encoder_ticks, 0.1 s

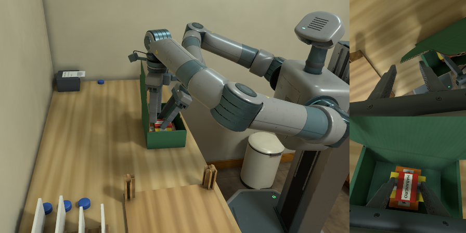R joints 106 28 -102 123 -113 78 -88, 609 -62 56, 52 7 -85, 13 -99 0, 66. L joints 111 24 -90 83 108 -100 48, 643 113 192, 0 0 -100, -22 -98 0, 60. Torso joints 522. Base. Camera 662 1001 711, -8 -86 -51, -100 6 7
3254,2364,885,3443,761,2934,1044,66,3308,2323,1027,2991,3274,905,2592,60,522,0,0,2048

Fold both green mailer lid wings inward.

3272,2365,892,3440,783,2935,1036,66,3308,2323,1027,2992,3274,905,2593,60,522,0,0,2048
